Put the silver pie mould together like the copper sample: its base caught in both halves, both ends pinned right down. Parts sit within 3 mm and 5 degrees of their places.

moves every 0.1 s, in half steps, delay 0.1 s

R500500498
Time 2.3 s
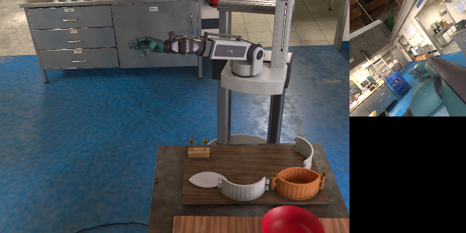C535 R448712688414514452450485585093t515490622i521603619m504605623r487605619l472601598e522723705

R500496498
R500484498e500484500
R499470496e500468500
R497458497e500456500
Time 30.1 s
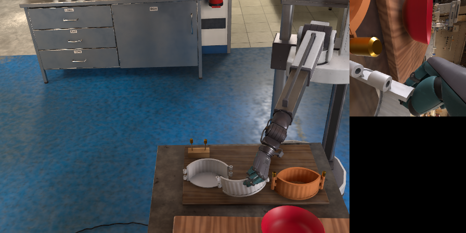C535 R560798549428569496506500400000t516538622i524553621m505553622r492528564l483531556e604758601

R426472516500506500500
R408484520500508502500
R404496521498510502500
R405512523498510502500
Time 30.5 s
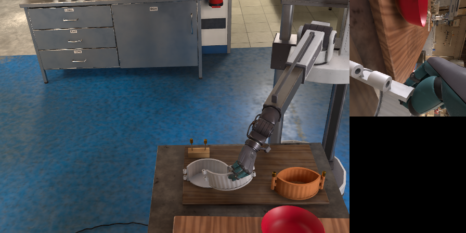C535 R544793552428569499501500400000t516538622i524553621m505553622r492528564l483531556e592753602

R409526522500508500500
R430540515500506500500
R457546509
R479542505500502502500
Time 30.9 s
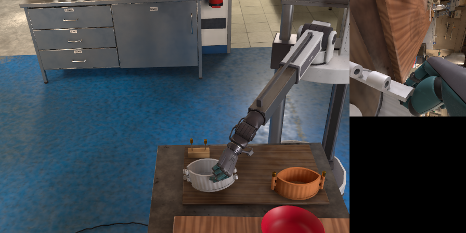C535 R526801556428569503496499400000t516538622i524553621m505553622r492528564l483531556e576761603

R493534504
R498526500
R500518500
R500510500
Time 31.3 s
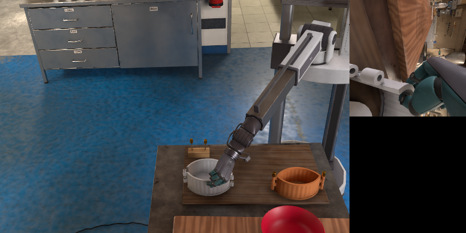C535 R525806557427568503495500400000t516538622i524553621m505553622r492528564l483531556e575765603

hold
R500502500
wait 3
R503500512500498498500
R503500524500496498500
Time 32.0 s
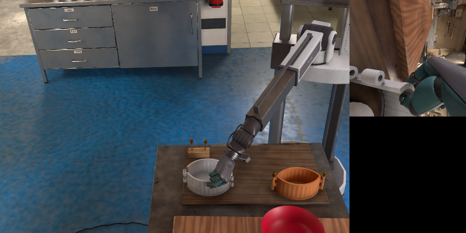C535 R525807557427568503495500400000t515539622i524552620m505553622r492528564l483531556e575766604

R502500530500496500500
R502500528500496500500
R501500524
R499500516
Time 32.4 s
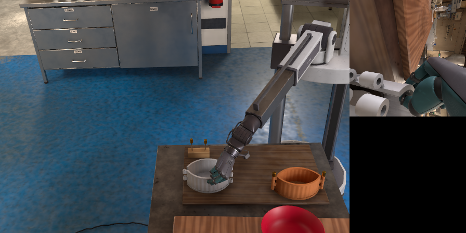C535 R526807563427568501499500400000t515539622i523552620m505553622r492528564l483531556e575766611

R499500515
R501500512
hold
R500500502
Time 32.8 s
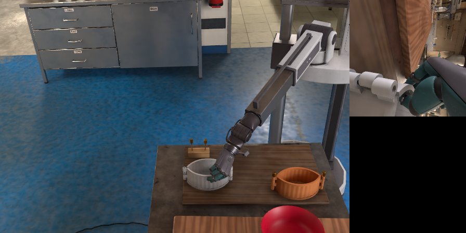C535 R526807566427569501499500400000t515539622i523552620m505553622r492528564l483531556e575766613

hold
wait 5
R500502498
hold
hold
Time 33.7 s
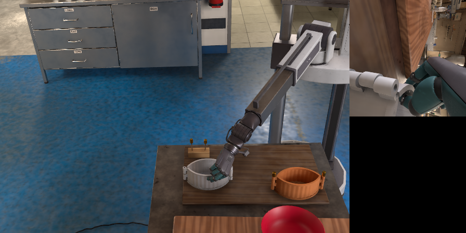C535 R526807566427569501498500400000t515539622i523552620m505553622r492528564l483531556e575766613

hold
R499502504
R499502506
Rt501520491i497489496r499501499
hold
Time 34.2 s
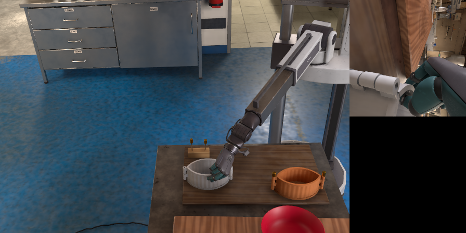C535 R526807567427569501499500400000t515539622i523552620m505553622r492528564l483531556e576766614

hold
R496500501500504500500
R497500503500506500500
hold
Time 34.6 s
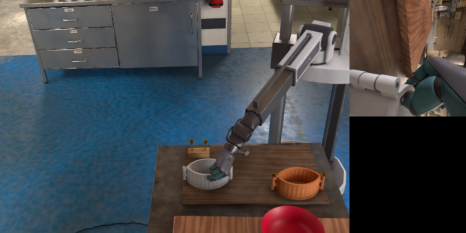C535 R526807567427568502496500400000t514539622i523552620m505554622r492529564l483531556e576766613

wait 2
Rt501511496i499495498m500496498r500500499
Rt499500500i500499500m500499500r501500500
Rt500499500i500501500m500501500r499500500
Rr499500500
Rt500500499i500501500m500501499
Rt500499500i500502501m500502500l500500501
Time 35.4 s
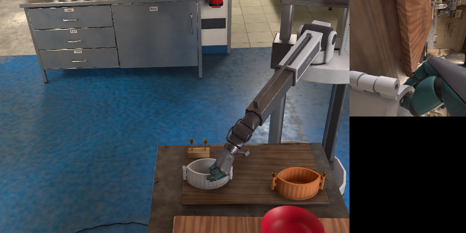C535 R526807567427569503496500400003t514536622i523554621m505556622r492529565l483531556e576766613

Rt500496500i500506502m500506500r500500501
Rt501493500i500510502m500508501r500501506l500500507
Rt501495500l500500505
Ri501505501m501504500l500500507
Rr500501503l500499506
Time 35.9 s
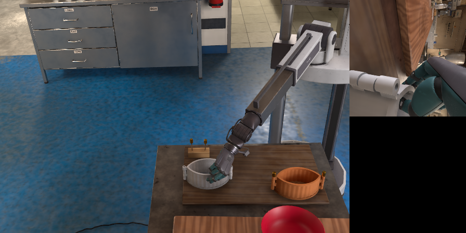C535 R526807567427569503496500400017t515531622i523563623m506563623r492529570l483531561e576766613

Rr500501503l500500506
R500488498t500498500i500502500m500502500r500501503
R500466498t500497500i500504500m500504500r500501503
R500442500i500503500m500503500r500501503l500501502
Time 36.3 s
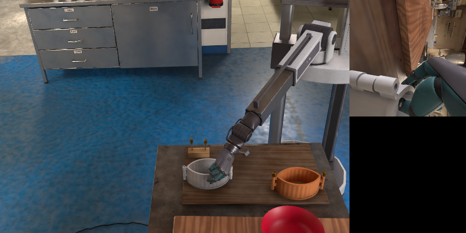C535 R526805567427569503496500400021t515529622i524565623m506566623r492531575l482531567e576763613

R500422500t500495500i500505500m500505500l500501502
R498430500l500501502
R498464500l500501502
hold
